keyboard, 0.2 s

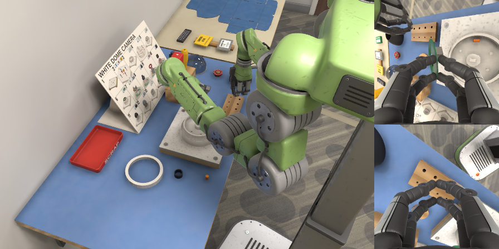R 237 951 1099, 0 100 -1, 26 -1 -96, 0, tips 18 -7 146, 18 6 146, -18 6 146, -18 -7 146. L 64 877 966, 41 82 39, -23 51 -83, 0, tips 18 9 147, 18 -7 146, -18 -6 145, -18 7 146. Base. Camera 1042, 1 72 69, 100 -2 0

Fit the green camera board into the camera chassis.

L> a8 r11 s7 x1
